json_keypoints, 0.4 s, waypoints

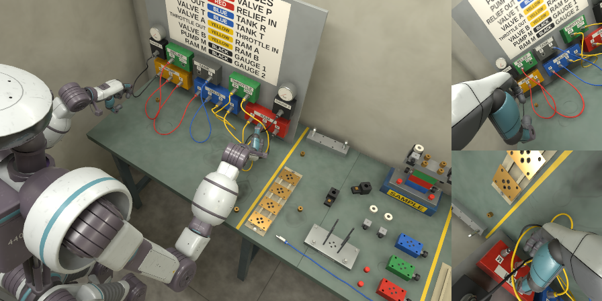R 798 -261 911, 97 23 -1, 1 -9 -100, 66, tips 21 10 154, 33 100 155, 9 94 155. L 579 279 974, 34 -1 -94, -94 0 -34, 18, tips 24 -31 133, 25 -85 135, 9 -54 93. Base. Camera -68 -651 2067, 50 32 -80, 56 -83 2
{"right": {"points": [681.0, -289.0, 912.5, 797.3, -257.1, 953.9, 798.0, -264.7, 867.9], "thumb": [21.3, 10.3, 153.5], "index": [33.2, 100.0, 155.1], "middle": [9.0, 94.1, 154.7]}, "left": {"points": [538.4, 279.8, 1086.3, 561.4, 278.9, 967.0, 597.3, 278.8, 980.1], "thumb": [23.7, -31.1, 133.1], "index": [25.3, -85.2, 135.1], "middle": [8.7, -54.3, 92.7]}, "base": [0.0, 0.0, 0.000]}

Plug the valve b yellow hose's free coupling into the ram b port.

{"right": {"points": [683.0, -284.8, 902.8, 799.4, -254.1, 932.4, 800.0, -259.4, 871.0], "thumb": [21.0, 26.3, 153.5], "index": [33.2, 86.7, 155.2], "middle": [9.0, 86.5, 154.8]}, "left": {"points": [538.6, 280.0, 1086.0, 561.4, 279.2, 966.6, 597.7, 279.1, 979.8], "thumb": [23.7, -29.7, 133.5], "index": [25.0, -85.6, 135.2], "middle": [8.7, -54.4, 92.8]}}
